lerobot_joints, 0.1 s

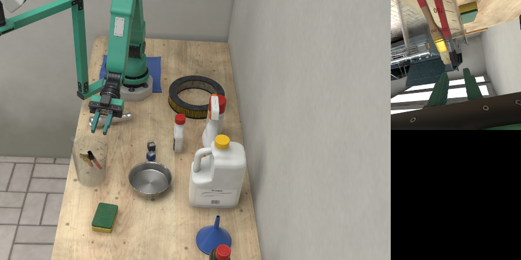R joints 55 12 142 -49 0, 278 -399 198, 55 -79 -26, 82 57 0, 28. Camera 1293 -1175 1362, -46 58 -67, 73 68 9
{"j1.pos": 55.2, "j2.pos": 11.6, "j3.pos": 142.0, "j4.pos": -48.7, "j5.pos": -0.2, "grip.pos": 26}

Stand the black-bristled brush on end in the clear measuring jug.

{"j1.pos": 55.2, "j2.pos": 0.7, "j3.pos": 144.3, "j4.pos": -40.1, "j5.pos": -0.2, "grip.pos": 26}
